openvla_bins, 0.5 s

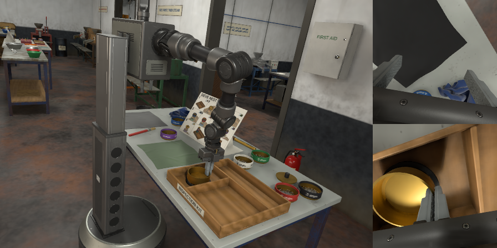R 101 223 1214, -12 93 34, 89 -6 46, 3. L -294 -254 1942, -12 94 33, 38 -27 88, 110. Base. Camera 654, 12 -93 -34

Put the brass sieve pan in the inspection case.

126 139 132 128 128 128 0 128 128 128 128 128 128 255 128 128 128
